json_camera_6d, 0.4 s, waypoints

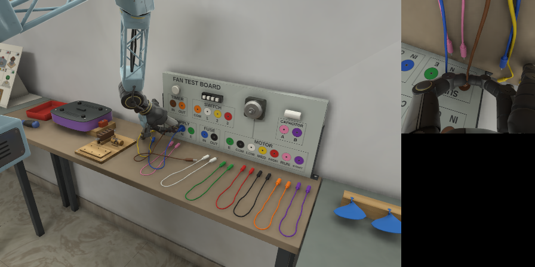R -138 -11 1229, 38 46 80, -91 4 41, 0, tips 0 -14 158, 30 119 162, 0 8 158, -30 102 173. Camera 601, 2 -89 -45
{"arm": {"position": [-0.138, -0.011, 1.229], "rotation": [-0.159, 0.887, -0.434, -0.910, 0.039, 0.413], "gripper": 0.000, "thumb": [0.000, -0.014, 0.158], "index": [0.030, 0.119, 0.162], "middle": [0.000, 0.008, 0.158], "ring": [-0.030, 0.102, 0.173]}}

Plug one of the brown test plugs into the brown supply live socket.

{"arm": {"position": [-0.130, -0.016, 1.241], "rotation": [-0.146, 0.890, -0.433, -0.904, 0.058, 0.424], "gripper": 0.000, "thumb": [0.000, -0.003, 0.152], "index": [0.030, 0.111, 0.168], "middle": [0.000, -0.007, 0.149], "ring": [-0.030, 0.094, 0.176]}}
